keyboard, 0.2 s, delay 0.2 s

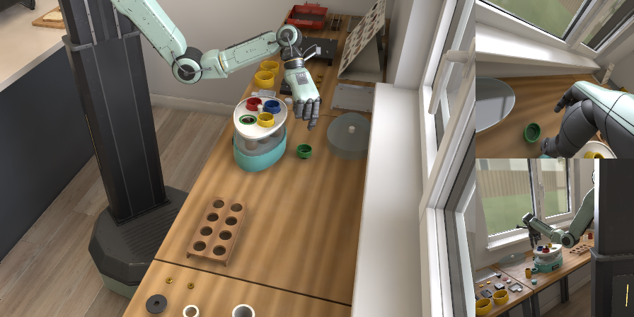R 206 804 1194, 0 100 1, 29 1 -96, 41, tips 20 15 149, 19 98 150, 8 53 89, -13 49 80. Base. Camera 957, -1 63 78, 100 1 0

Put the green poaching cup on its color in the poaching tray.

> f26 x1
